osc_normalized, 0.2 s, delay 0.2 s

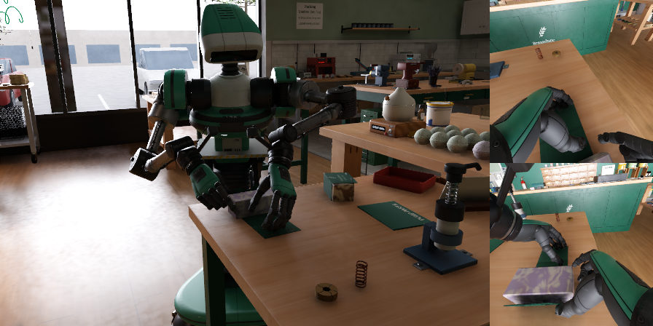R 586 -9 884, -4 65 -76, 100 6 0, 57, tips 15 -3 124, 15 95 125, 6 44 74, -10 40 66, -22 39 60. L 667 53 882, 6 -51 -86, -93 -35 14, 71, tips 15 -4 124, 21 -90 125, 4 -90 126, -12 -90 122, -27 -91 109. Base. Camera 1552 -25 1269, -96 5 -27, 5 100 -2

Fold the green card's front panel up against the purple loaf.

[0.001, 0.003, 0.004, 0.000, -0.003, 0.010, -0.16, 0.000, 0.000, 0.000, 0.000, 0.000, 0.000, 0.000, 0.000, 0.000, 0.000, 0.000, 0.000, 0.000, 0.000, 0.000, 0.000, 0.000, 0.000, 0.000, 0.000, 0.000, -0.47, 0.000, 0.000, 0.000, 0.000, 0.000, 0.000, 0.000, 0.000, 0.000, 0.000, 0.000, 0.000, 0.000, 0.000, 0.000, 0.000, 0.000, 0.000]
